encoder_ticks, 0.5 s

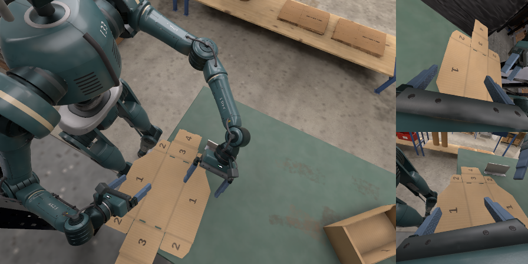R joints -17 27 20 123 -91 93 -92, 307 -218 74, 16 83 -54, 94 5 35, 100. L joints 77 2 -92 50 -52 59 -47, 520 -137 96, -20 -71 -68, -94 -5 33, 110. Torso joints 467. Base. Camera 529 -293 795, -13 43 -89, 91 40 6
1854,2356,2277,3444,1014,3108,1007,100,2925,2070,1002,2614,1452,2721,1509,110,467,0,0,2048

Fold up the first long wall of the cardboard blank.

1822,2320,2266,3398,980,3082,904,100,2926,2070,1003,2614,1452,2721,1509,110,467,0,0,2048
